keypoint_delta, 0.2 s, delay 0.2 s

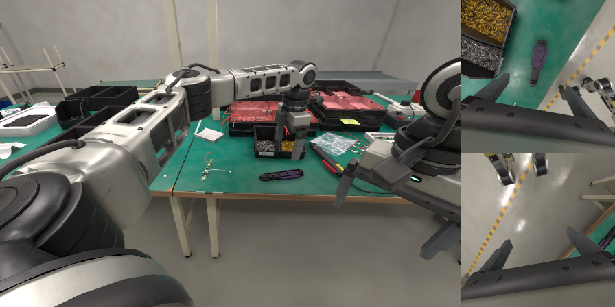R 233 257 190, 0 100 0, -68 0 73, 110. L 175 309 507, 0 100 0, 18 0 -98, 110. Camera 1190, 0 56 83, 100 0 0

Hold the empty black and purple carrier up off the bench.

R511502517443502472490494507 L501530500492500544506499457
